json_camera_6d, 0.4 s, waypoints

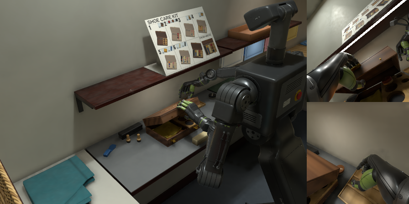R 193 -29 1750, -38 92 10, -79 -38 48, 22, tips 15 21 124, 15 73 125, 7 44 74, -10 40 66, -22 39 60. L 164 47 1475, -55 7 83, 33 93 14, 52, tips 15 -14 124, 21 -80 125, 4 -82 124, -12 -79 121, -27 -82 109. Base. Camera 913, -6 -87 -48
{"right": {"position": [0.193, -0.029, 1.750], "rotation": [-0.485, -0.102, -0.868, -0.788, -0.380, 0.485], "gripper": 0.022, "thumb": [0.015, 0.021, 0.124], "index": [0.015, 0.073, 0.125], "middle": [0.007, 0.044, 0.074], "ring": [-0.010, 0.040, 0.066], "little": [-0.022, 0.039, 0.060]}, "left": {"position": [0.164, 0.047, 1.475], "rotation": [0.768, -0.357, 0.532, 0.333, 0.932, 0.144], "gripper": 0.052, "thumb": [0.015, -0.014, 0.124], "index": [0.021, -0.080, 0.125], "middle": [0.004, -0.082, 0.124], "ring": [-0.012, -0.079, 0.121], "little": [-0.027, -0.082, 0.109]}, "base": [0.000, 0.000, 0.000]}

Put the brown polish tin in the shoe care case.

{"right": {"position": [0.189, -0.027, 1.755], "rotation": [-0.488, -0.105, -0.867, -0.788, -0.375, 0.489], "gripper": 0.022, "thumb": [0.015, 0.022, 0.124], "index": [0.015, 0.073, 0.126], "middle": [0.006, 0.044, 0.074], "ring": [-0.010, 0.040, 0.066], "little": [-0.021, 0.039, 0.060]}, "left": {"position": [0.163, 0.080, 1.495], "rotation": [0.772, -0.352, 0.530, 0.322, 0.934, 0.153], "gripper": 0.045, "thumb": [0.015, -0.014, 0.125], "index": [0.022, -0.076, 0.125], "middle": [0.004, -0.072, 0.126], "ring": [-0.013, -0.080, 0.121], "little": [-0.027, -0.083, 0.109]}, "base": [0.001, 0.000, -0.001]}
